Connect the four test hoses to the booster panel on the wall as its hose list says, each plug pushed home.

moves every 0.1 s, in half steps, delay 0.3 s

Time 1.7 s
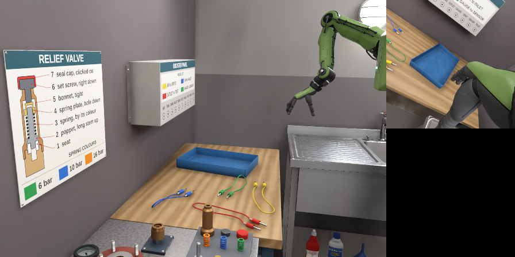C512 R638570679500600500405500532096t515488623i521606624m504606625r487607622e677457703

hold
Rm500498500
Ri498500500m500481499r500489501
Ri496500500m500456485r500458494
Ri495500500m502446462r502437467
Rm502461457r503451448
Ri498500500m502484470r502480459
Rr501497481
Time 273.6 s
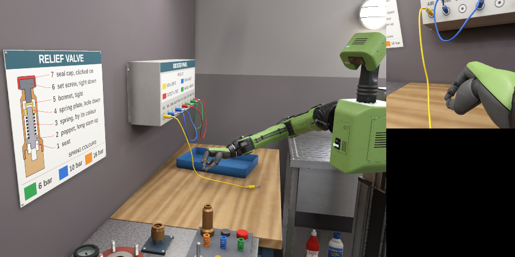C512 R515621613447567447415461536000t511540622i519549625m506544569r490541561e624586665

R485482514489538498500
R487482515487536497500
R488480513488536495500
R488478513488536495500
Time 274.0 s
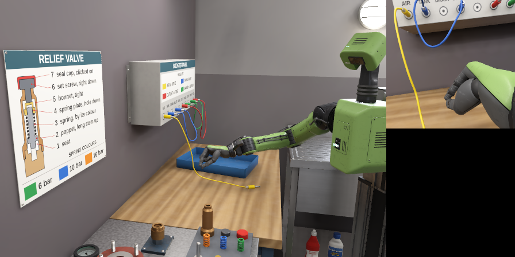C512 R511618616435564458428466560000t511540622i519549625m506544569r490541561e624597660

R487478515487536494500
R485476516487536491500
R485474516485534490500
R487470515484534488500
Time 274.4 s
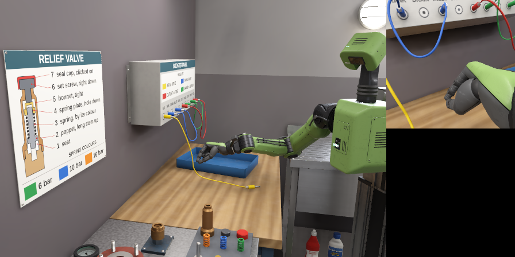C512 R508614619428563470445474579000t511540622i519549625m506544569r490541561e620608652

R490470515482532487500
R490472515482532487500
R490474515481530486500
R489472512479528484500
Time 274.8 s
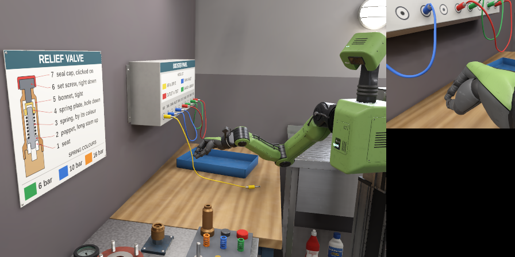C512 R505608623427565481465488593000t511540622i519549625m506544569r490541561e609615641

R492474509481526486500
R493476507481524486500t503502500
R498480506484520488500
R499484504487516491500
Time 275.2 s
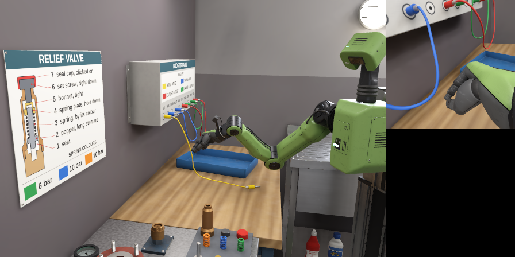C512 R503603625430570486484504599000t511540622i519549625m506544569r490541561e596615632

R500492503
hold
hold
hold
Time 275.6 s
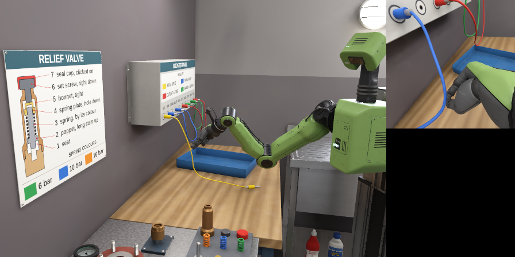C512 R503599626434574487498516599000t512540623i519549625m506544569r490541561e586611627

hold
R497500500
hold
hold
hold
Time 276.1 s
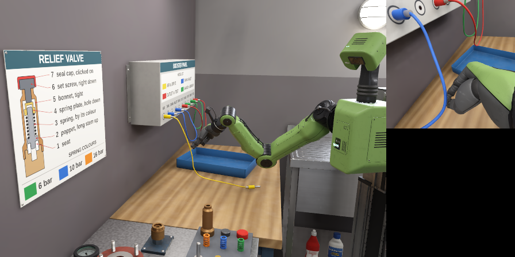C512 R503599626434574487498516599000t512540623i519549625m506544569r490541561e585611626

R500498500
R500490500e500490500
R500480500e500478500
R500470500e500468500
R501462499e499462499
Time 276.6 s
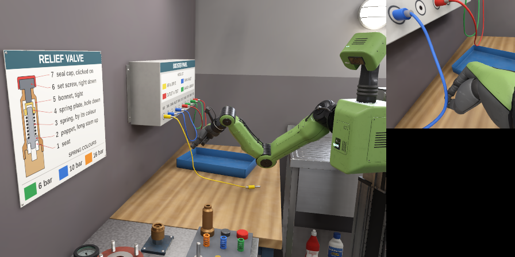C512 R502599627434574487498516599000t512540623i519549625m506544569r490541561e585611626

R501450499e496454499
R500444500e493450499
R500452500t503506498i501492497e496454499
R500458500t504512496i501486494m500500498r500501498e499458499
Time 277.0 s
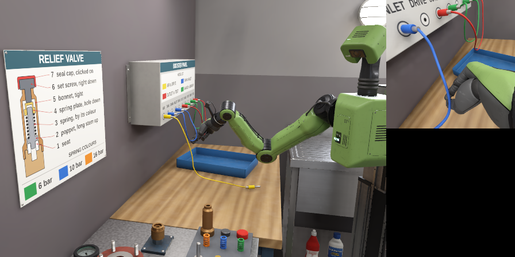C512 R502592627434574487498516599000t512540623i519549625m506544569r490541561e585605626

R500462500t504513496i501486494m500500497r500501497e500460500
R500458500m500500497e500458500
R500456500m500500497r500501497e500456500
R501458499e500456500
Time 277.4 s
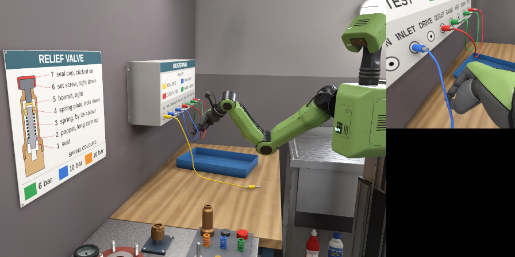C512 R502582627434574487498516599000t510541622i517547624m506544568r490542560e584596626

R501458499t507513496m500501498e500456500
R500458500i502487494e500456500
R500456500m500501499e499456499
R500458500t507513496e499458499
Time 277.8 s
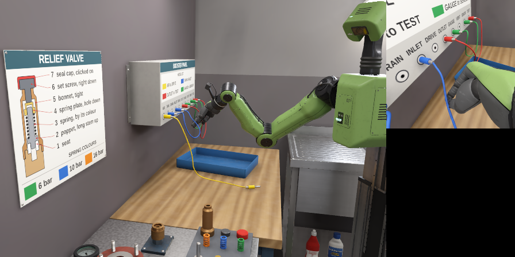C512 R503573627434574487498516599000t509541623i517546624m506544564r490543556e584587626

R500460500t506511497i500490495e500460500
R500460500t506512497i500489495e500458500
R500458500t506511497e500458500
R500458500e499456499
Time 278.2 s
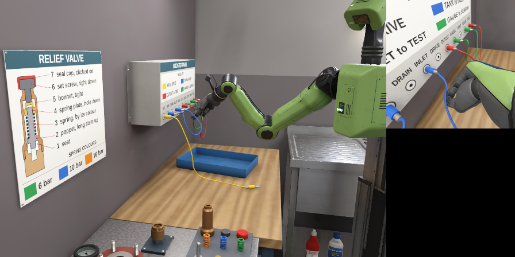C512 R503565627434574487498516599000t510542623i520545624m506545563r490543556e584578626

R501456499t507509497i501490495e499456499
R501458499e499456499
R501456499i502490495e499458499
R500460500e500460500
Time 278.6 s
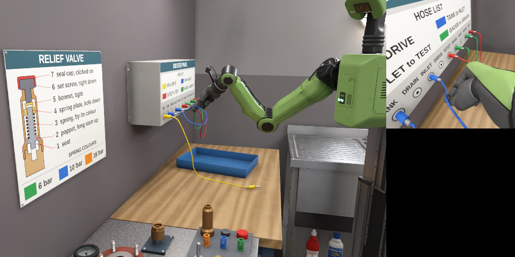C512 R502556627434574487498516599000t508546622i518543623m506545563r490543556e584569626

R500460500e500460500
R500466500e503462500
R501476499e507468501
R501486499e506480500
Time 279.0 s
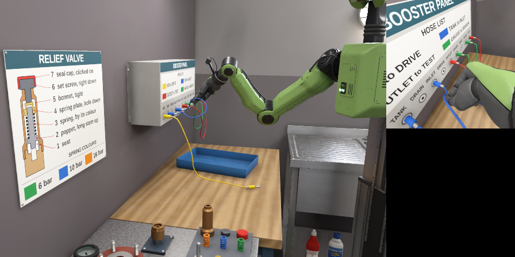C512 R502547627434574487498516599000t508546622i518543623m506545563r490543556e584561626

hold
hold
hold
Rt508496502i499507502m500499502r500500501
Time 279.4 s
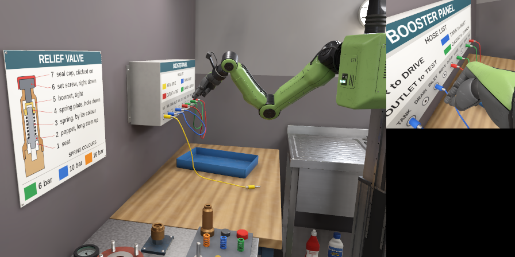C512 R503543627434574487498516599000t508546622i518542622m506545563r490543556e585554627

Rt507495502i499508503m500499505r500499504
Rt507499501i501503502m500499506r500498505
R500500500
Rt506499501m500500501
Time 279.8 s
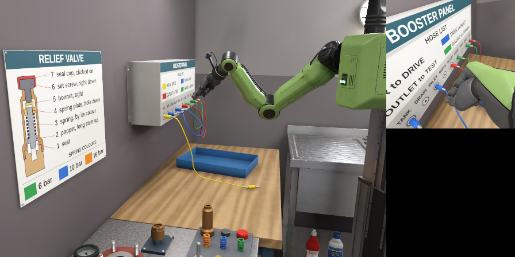C512 R503543627434574487498516599000t508545622i518545623m506544564r490543557e585555626

Rt505499500i500502501
Rr500500499
Ri500502501
Rt504497501i500504501r500501500
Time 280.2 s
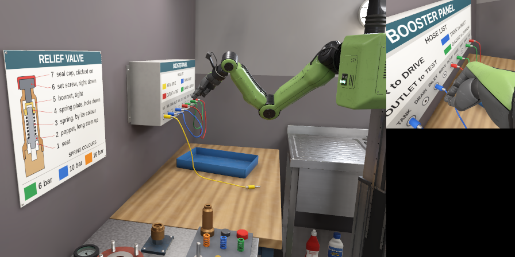C512 R502543627434574487498516599000t509545622i519545624m506544569r490541561e585555626

Rm500500501r500500501
Ri501504502r500500502
hold
hold
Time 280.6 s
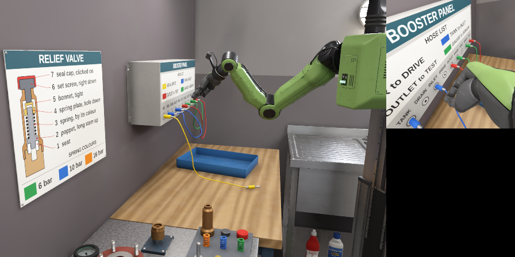C512 R503543627434574487498516599000t509544622i519544623m506544569r490541561e585555627

Rt504499500i501503501r500500499
R501500499501498499500t503498500i501504501
R503504500509492502500t503493501i501508503m500500501r500500501
R506510500516484503500t503485502i500517504m500500503r500499503
R510516501523476504500t502482502i499520502m500500504r500499504
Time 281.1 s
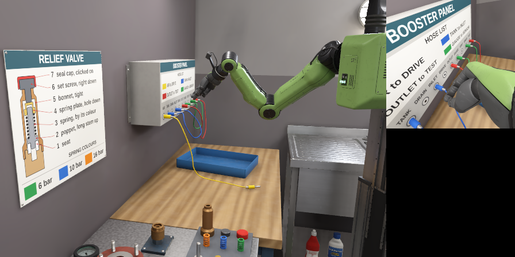C512 R503543627434574487498516599000t509545621i520545624m506544570r490541562e585555627

R511516499527472505500t501487501i498515500
R513518498527472505500i498509499m500500502
R511518496526472507500t501498501i498503499
R511518496527472505500t501500501
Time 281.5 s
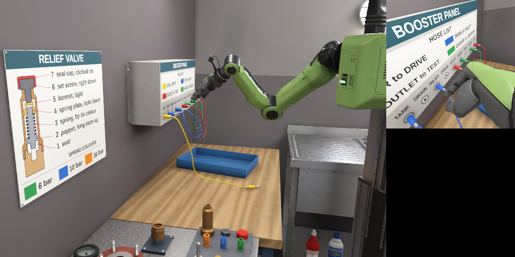C512 R504545627434575488488506599005t512531623i520560628m506544572r490540564e590556630

R511516496527472505500i498499499
R511516496526472504500t501501500i498500499
R511516496526472504500t501501500
R508516497526470504500i499500500
